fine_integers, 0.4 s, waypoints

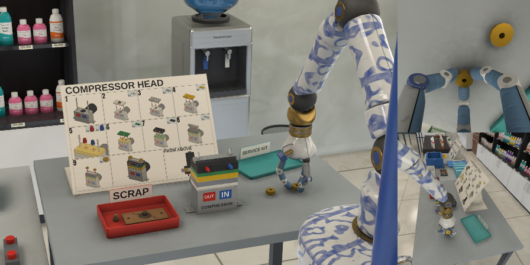R 478 -106 18, 0 -1 -100, 99 -17 0, 21, tips 0 -18 146, 16 10 146, -15 9 146. Base. Camera -753 1001 797, 79 -50 -36, -54 -84 1
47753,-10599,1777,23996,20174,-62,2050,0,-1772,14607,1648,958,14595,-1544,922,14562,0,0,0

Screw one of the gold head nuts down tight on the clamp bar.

49019,-809,13830,23502,20710,-28,559,0,-777,14134,431,208,13921,-397,256,13927,-16,-2,-2
